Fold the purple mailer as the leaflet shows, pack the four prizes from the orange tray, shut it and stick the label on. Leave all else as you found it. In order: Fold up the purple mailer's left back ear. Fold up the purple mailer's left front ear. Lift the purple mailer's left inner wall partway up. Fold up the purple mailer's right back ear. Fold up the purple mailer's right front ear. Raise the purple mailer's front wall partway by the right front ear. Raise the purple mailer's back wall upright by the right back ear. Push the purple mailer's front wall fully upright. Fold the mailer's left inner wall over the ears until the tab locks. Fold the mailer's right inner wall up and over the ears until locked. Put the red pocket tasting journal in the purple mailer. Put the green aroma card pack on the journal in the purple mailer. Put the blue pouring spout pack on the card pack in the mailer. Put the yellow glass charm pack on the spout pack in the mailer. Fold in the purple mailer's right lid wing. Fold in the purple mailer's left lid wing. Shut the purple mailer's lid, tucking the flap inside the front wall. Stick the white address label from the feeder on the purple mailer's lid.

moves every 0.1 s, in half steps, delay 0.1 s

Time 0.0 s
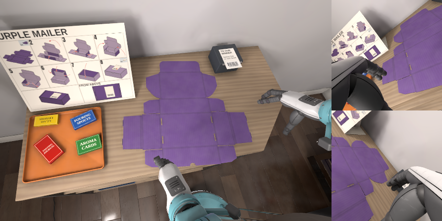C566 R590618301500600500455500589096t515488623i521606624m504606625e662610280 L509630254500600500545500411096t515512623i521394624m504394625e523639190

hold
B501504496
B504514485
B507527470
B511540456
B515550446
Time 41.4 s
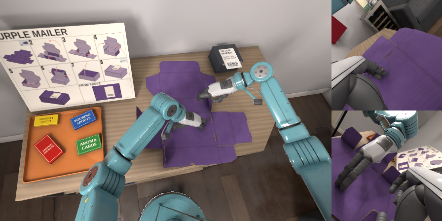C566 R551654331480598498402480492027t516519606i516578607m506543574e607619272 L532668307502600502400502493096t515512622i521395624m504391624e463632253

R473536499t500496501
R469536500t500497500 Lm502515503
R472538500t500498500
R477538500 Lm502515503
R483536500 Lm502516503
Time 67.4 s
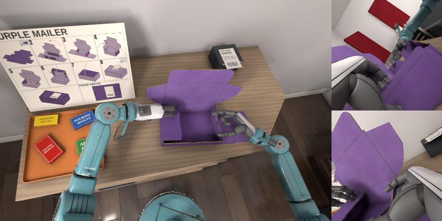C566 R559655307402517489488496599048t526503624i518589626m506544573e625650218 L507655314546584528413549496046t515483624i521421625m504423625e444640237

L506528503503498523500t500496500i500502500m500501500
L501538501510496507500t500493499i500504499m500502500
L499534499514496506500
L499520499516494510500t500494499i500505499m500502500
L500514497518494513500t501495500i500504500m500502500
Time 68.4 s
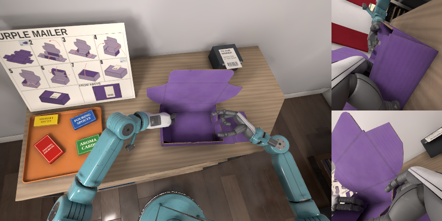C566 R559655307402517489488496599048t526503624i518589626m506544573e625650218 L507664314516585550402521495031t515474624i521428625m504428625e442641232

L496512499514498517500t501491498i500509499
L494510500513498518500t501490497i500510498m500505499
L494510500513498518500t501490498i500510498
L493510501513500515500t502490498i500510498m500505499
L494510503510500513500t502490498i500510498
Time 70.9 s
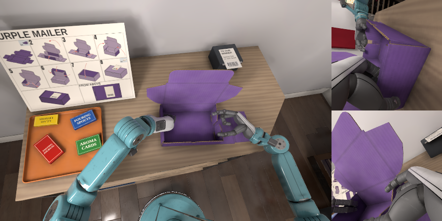C566 R559655307402517489488496599046t526505625i518589626m506544573e625651218 L505658312497583555400500495021t519471624i521436624m504435623e440639235

L497416486441500498500
L499444493462500499500t498503500i500498500
L500478497484500499500m500499500
Lm500499500
hold
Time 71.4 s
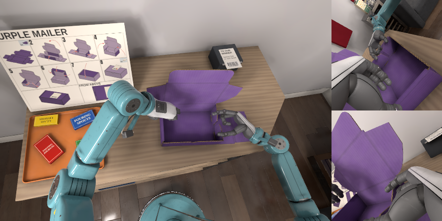C566 R559655307402517489488496599046t526505625i518588626m506544573e625651218 L504642308499598521400500495042t515482624i521425625m504425625e445629250

L501502504
L524504504492500500500
L568506505479500499500
L592518504472500500500
L585536502475500500500e560486531
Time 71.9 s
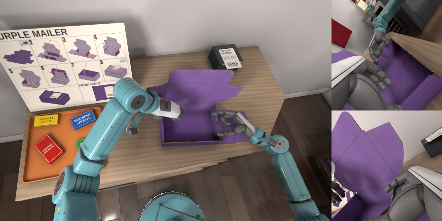C566 R559655307402517489488496599046t526505625i518589626m506544573e625651218 L510643308500599514400500495043t515482624i521424625m504424625e450628253

R500510500 L557560502482500499500e533496513
R500494500 L527586504
R499480499t492496500i498504500m500500501 L509596503
R500468494t493495500i498504500 L503586500
R500460492t496494500i499504500m500500501 L500566500
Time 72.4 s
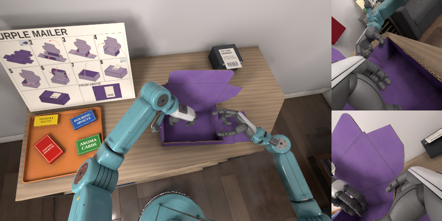C566 R559653307402518489488497599049t519504625i516591626m506544573e626650218 L523660308500600500400500495043t515482624i521424625m504424625e459629255

R501460490i500504500m500500501 L500546500
R513466499508490491500t499504499i500495498 L500530500500500500500
R535478510524474473500t500509494i500489491
R554484519534460460500t500510491i500489490 L497530500
R558486521536456455500t501512484i501490484 L499528499t499498501i500499501
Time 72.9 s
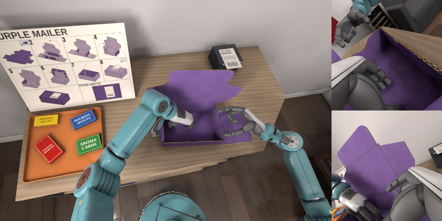C566 R561644305404523485483493598052t515501625i515591625m506544574e632645222 L524668308500600501400500495043t516484624i521425625m504425625e460632253

R557486519538456453500t501510493i500498499 L499528499m500498501
R555486518538456453500t500510498i501491497m500500498 Lt499496500i500498501
R554488517538456453500t500502495i500498496m499500500 Li500497501m500497501
R550494515538456456500t499503497i500494496m500500499 Lt498495500i500496501
R545506514538454459500t500510496i501491497m500500497
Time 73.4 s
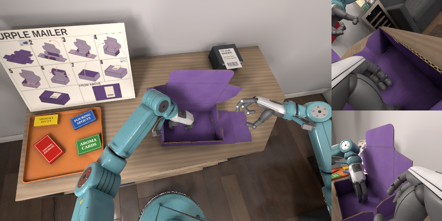C566 R579642309437571468437478574026t516518613i516575612m506544573e640631241 L524667308500600500400500495044t516485625i521426625m504425625e460632253

R544520512541452464500t500497499i500502498m500500501 Lt498494500i500496501
R540542508545450474500t500499499i500501497m500500501 L499530499i500495501
R533568504547448484500t500493498i499507498
R527584501547444490500m500500501 Lt498494499m500497500
R524592501547442493500 Lt497493499
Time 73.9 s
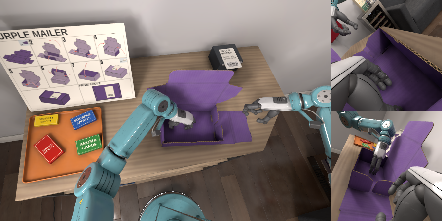C566 R590648311470593479409479535025t516519609i516575608m506544574e640625248 L524667308500600500400500495044t516484625i521426625m504425625e460632253

R520574503537456494500i500501500 Li500494500
R509538503518478496500 Lt497492499
R503510503
Li500494501m500500501
Lt499494499i500500501
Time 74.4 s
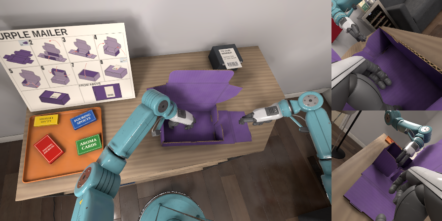C566 R595664311480598499402480495029t516516607i516578608m506544574e638628248 L524668308500600500400500495045t516484624i521425625m504422625e460632253

Lt500490499i500504500m500502500
Lt500485498i500507499m500504499
R501502504 Lt500485498
Lt500486498
R500502506 Lt500490499i500503500m500501500
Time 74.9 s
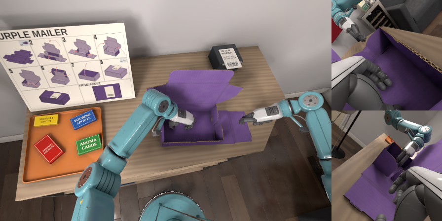C566 R595664311480598499402480495029t516516607i516578608m506544574e638628248 L525668308500600500400500495039t516481624i521428625m504426624e460632253

Lt500495500i500501501
Lt500499501i500499501m500499501
Lt500501501
R500506503 Lt500502501i500497501
R500522503 Lt500503500
R500536503
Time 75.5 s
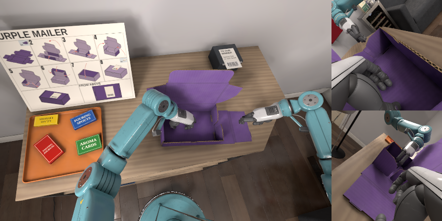C566 R595665312480598499402480495029t516516607i516578608m506544574e637628248 L525668308501600500400501495035t516477624i521429625m504426625e460632253

R500538503
R499530501 Lt500503501
R489516500 Li500496500
R482506502500500500500
R484500502 Lt500504501m500499500
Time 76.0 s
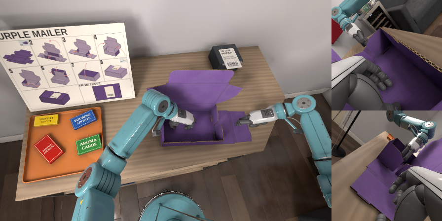C566 R595671312480598499402480495029t516516607i516578608m506544574e636630248 L525668308501600501400501495035t516478623i521429625m504426625e460632253

R490492501 Li500496501
R493482501
R493474501t501501499
R487470501t501502499
R482466502
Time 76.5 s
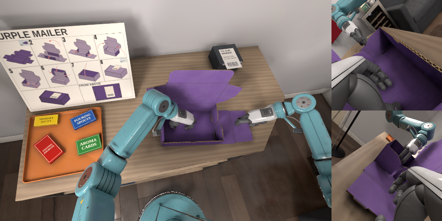C566 R593668312480598499402480495031t515515608i516578608m506544574e636629248 L525668308500600501400500495035t516478623i521429624m504426624e460632253

R475462500
R465462499
R459466499t501503498
R455470500t500503498
R450478499
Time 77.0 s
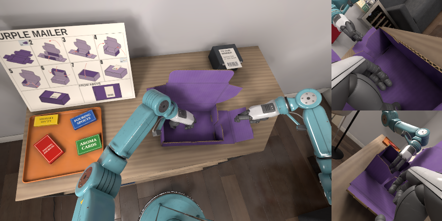C566 R587658311480598499402480495030t516515607i516578608m506544574e636628250 L525668308501600501400501495035t516478623i521429624m504426625e460632253

R448486499t500502499
R448492499
R448496499
R453502499t500499500
R459508499
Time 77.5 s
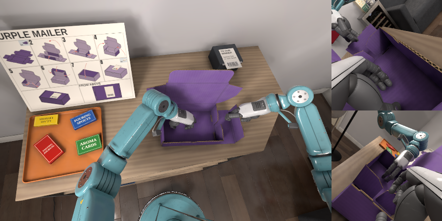C566 R575654311480598499402480495027t516518606i516578608m506544574e632629253 L525668308501600501400501495035t516478623i521429624m504426625e460632253

R469518500t500498500
R479524502
R516526504t500498500
R548528505
R554542505
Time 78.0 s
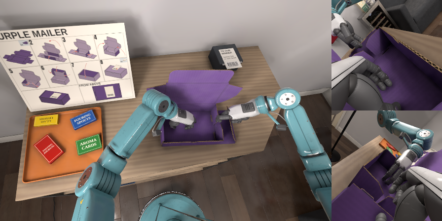C566 R569658310480598499402480495029t516517607i516578608m506544574e629631253 L525668308501600501400501495035t516477623i521429624m504425625e460632253

R535560504
R517562503
R503552503
R490532501
R480512503t499499500
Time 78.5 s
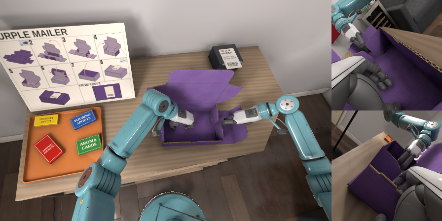C566 R578670311479598499402479495030t516516607i516578608m506544574e630633249 L525668308501600501400501495035t516478623i521429624m504425625e460632253

R483500500
R490494501
R494486503
R494478503t500501499
R490472501500500497500
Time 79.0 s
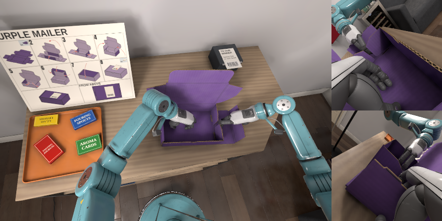C566 R575670311480598499402480495031t515514607i516578608m506544574e629633249 L525668308501600500400501495035t516478623i521429624m504426625e460632253

R487470501500500492500t500502499
R482472502500498486500
R479474502501498484500t500502499
R476474502501500484500
R479472502499500487500t500502499
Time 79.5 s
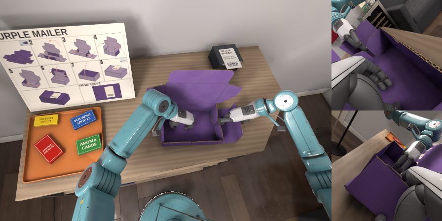C566 R573664311487599499401487494030t516515607i516578608m506544574e629631252 L525668308501600501400501495035t516478623i521429624m504426625e460632253

R506460503499500499500
R537442505500500511500
R551418505499500524500
R545406505497500531500
R527436504497500523500t500499500
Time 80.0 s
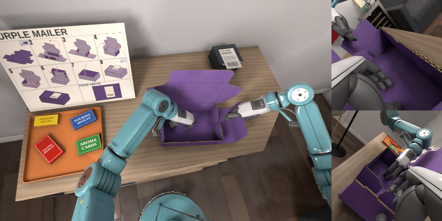C566 R577649311484599499401484494028t516517606i516578608m506544574e633627254 L525668308501600501400501495035t516477623i521429624m504425625e460632253

R510478504499500510500
R500500503
hold
hold
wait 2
Rt501498504i500503506m500500504
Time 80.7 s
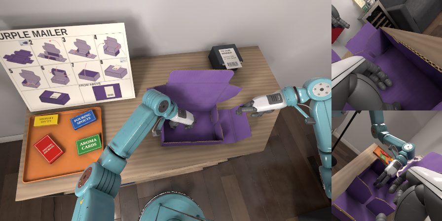C566 R580641311474597498404474495029t516517607i516578608m506544574e635625254 L525668308501600501400501495035t516477623i521429625m504425625e460632253

Rt503491512i500512514m499503521
Rt500482516i502522516m498525542
Rt499476513i504523510m498548545
Rt498481506i505515503m499558530
Rt500489501m500542511
